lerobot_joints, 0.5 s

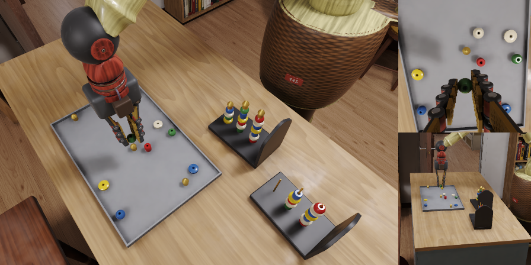R joints 19 39 24 62 0 54 -89, 718 -237 130, 0 0 -100, -94 33 0, 20. Torso joints 293. Base. Camera 920 93 668, -46 -31 -83, -55 84 0
{"j1.pos": 19.0, "j2.pos": 39.5, "j3.pos": 24.2, "j4.pos": 61.9, "j5.pos": -0.2, "j6.pos": 54.0, "j7.pos": -89.4, "grip.pos": 15, "t1.pos": 293.2, "forward.pos": 0.0, "left.pos": 0.0, "turn_left.pos": 0.0}

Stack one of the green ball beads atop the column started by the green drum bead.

{"j1.pos": 10.3, "j2.pos": 28.8, "j3.pos": 27.8, "j4.pos": 72.3, "j5.pos": 0.1, "j6.pos": 51.2, "j7.pos": -80.8, "grip.pos": 14, "t1.pos": 293.2, "forward.pos": 0.0, "left.pos": -0.2, "turn_left.pos": 0.0}
